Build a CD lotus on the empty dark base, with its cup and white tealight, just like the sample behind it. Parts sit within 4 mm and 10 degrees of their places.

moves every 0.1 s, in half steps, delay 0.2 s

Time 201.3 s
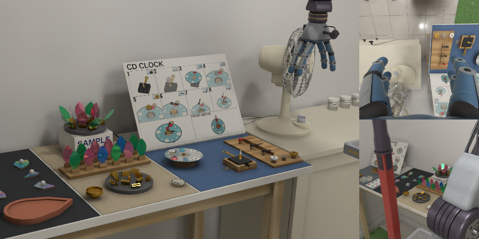C518 R610607721500600500416500446126t518426647i518574647m482574647r482426647e639485653

hold
B500503502
B500512508
B500524516
B501537525
B502548532
B503557537
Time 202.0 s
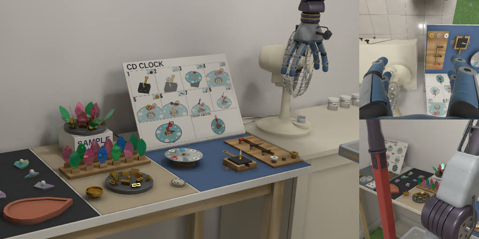C518 R600607715500600500418500443126t518426647i518574647m482574647r482426647e633485649

B505563542
B507567545
B509569547
B511569546
B513565544
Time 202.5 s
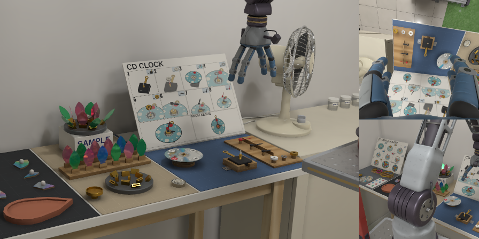C518 R553607686500600500427500432126t518426647i518574647m482574647r482426647e597485627

B514559540
B514551536
B513541529
B510531522
B506519514
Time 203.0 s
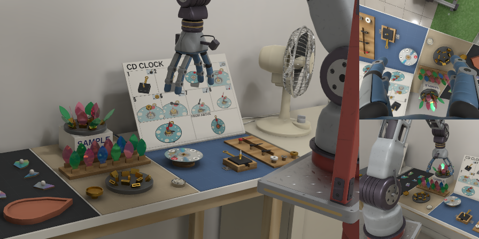C518 R506607653500600500437500422126t518426647i518574647m482574647r482426647e557485599

hold
hold
hold
hold
hold
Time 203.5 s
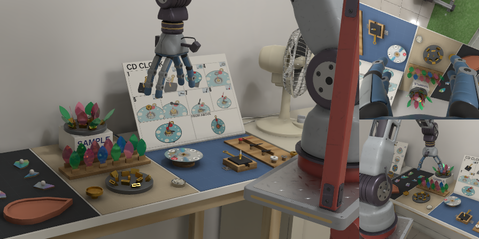C518 R496607646500600500440500420126t518426647i518574647m482574647r482426647e546485591

hold
R498504502
R496516503e493512505
R493534505e487524508
R493550505e482534512
R498554502e484534512
R500548498e487532508
